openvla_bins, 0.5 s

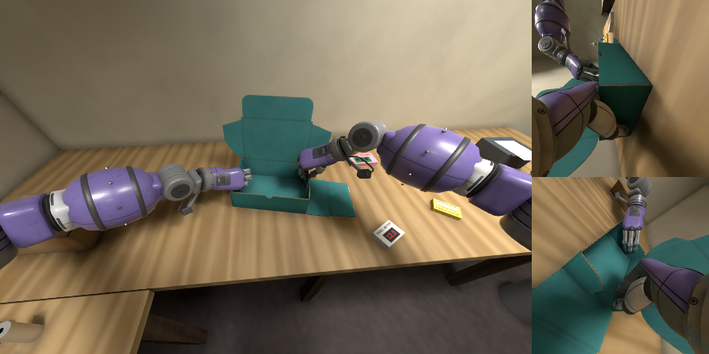R 136 -4 583, 3 44 90, -99 -9 8, 0, tips 15 40 124, 20 53 125, 4 54 126, -13 54 122. L -90 8 606, 11 -10 99, -99 0 11, 12, tips 15 -33 125, 21 -60 125, 4 -60 126, -13 -61 122. Base. Head 0 46. Camera 474, 0 -69 -72

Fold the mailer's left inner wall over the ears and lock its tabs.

128 131 128 135 128 127 0 128 128 128 128 128 128 128 128 128 128 128 128 128 128 128 128 128 128 31 128 128 128 128 128 128 128 128 128 128 128 128 128 128 128 128 128
